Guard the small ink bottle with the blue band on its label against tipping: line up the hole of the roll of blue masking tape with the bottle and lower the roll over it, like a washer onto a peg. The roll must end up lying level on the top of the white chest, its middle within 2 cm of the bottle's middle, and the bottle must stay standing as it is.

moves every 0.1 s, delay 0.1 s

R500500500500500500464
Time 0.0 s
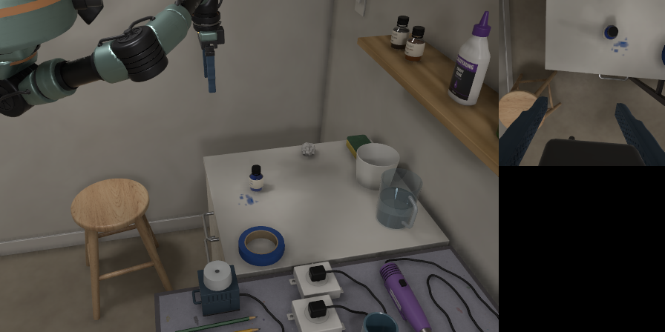C536 R471634521500600500520500402080e447585451

R502502496
R504506489
R509511478
R514516467
R517521459e493512468
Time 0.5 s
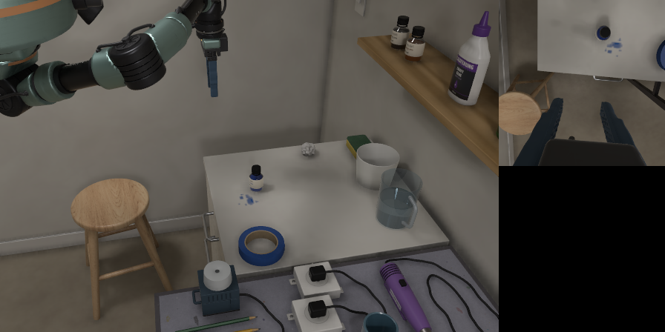C536 R475638512500600500520500402044e446588444

R518523455e490512466
R518524454e489513468
R519524454
R519525454
R518526455
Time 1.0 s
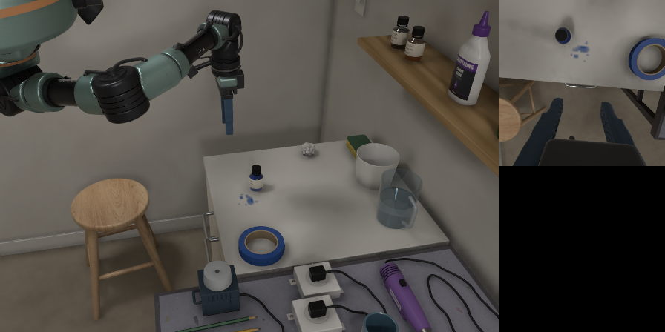C536 R484650489500600500520500402044e441594429

R518526455e488513479
R518527455e489513482
R518528456e490513485
R518529457
R518530458
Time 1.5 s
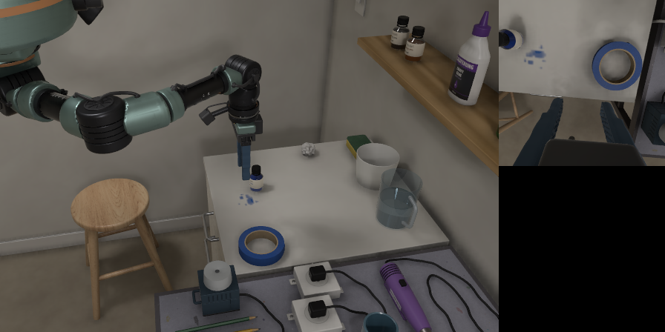C536 R494666464499600500520500402044e435603418

R517532458
R516534460
R516536462e498516499
R513538468e500517502
R510538475e501518504
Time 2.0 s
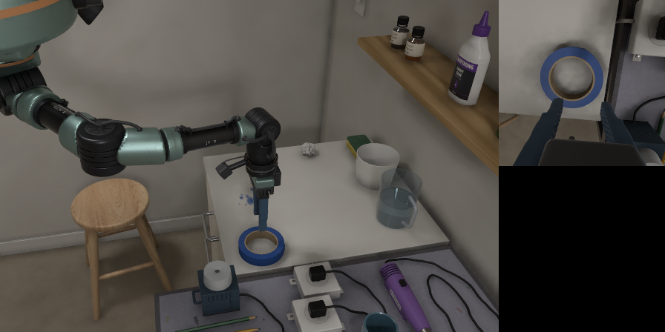C536 R504687440499600500520501402044e433615416

R507532485
R504522493
R501512498
hold
hold
